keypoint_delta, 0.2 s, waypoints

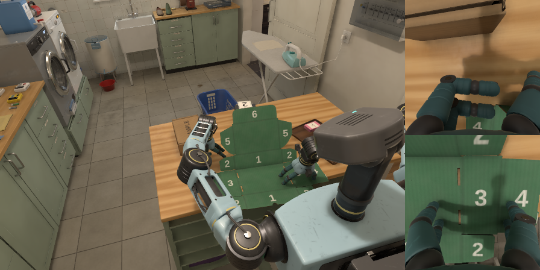R 343 846 748, -4 97 26, 99 1 13, 112, tips 19 -66 131, 19 66 131, -19 68 130, -19 -64 132. L -57 825 886, -11 98 15, 99 9 14, 55, tips 19 92 115, 19 21 85, -19 21 85, -19 92 115. Base. Camera 1756, -5 62 79, 100 8 0

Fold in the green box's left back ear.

R499507498507505499506496503t499501500i500500500m500495502r500518504 L500500500502502499493500498i500500500m500500500r500500500 B500500500
